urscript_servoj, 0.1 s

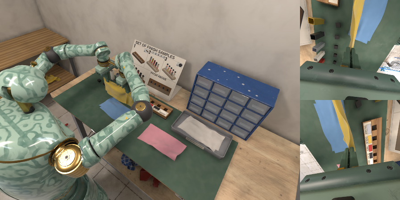R joints 115 21 -86 81 -125 124 109, 545 -91 183, 6 -1 -100, 100 -1 6, 2. L joints 115 18 -86 80 -123 123 110, 542 69 182, 6 0 -100, -100 1 -6, 2. Torso joints 273. Base. Camera 5 -614 884, 58 39 -72, 60 -80 5
servoj([2.0035, 0.3635, -1.4952, 1.4197, -2.1731, 2.1687, 1.8957]) # right
rq_move(250) # right
servoj([2.0121, 0.3103, -1.5085, 1.3984, -2.1440, 2.1392, 1.9271]) # left
rq_move(249) # left
set_torso([0.273])
set_base([0.000, 0.000, 0.0000])

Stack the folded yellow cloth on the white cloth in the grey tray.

servoj([2.0029, 0.3627, -1.4955, 1.4175, -2.1731, 2.1676, 1.8938]) # right
rq_move(255) # right
servoj([2.0118, 0.3093, -1.5094, 1.3957, -2.1441, 2.1389, 1.9253]) # left
rq_move(244) # left
set_base([0.003, -0.058, -0.0001])
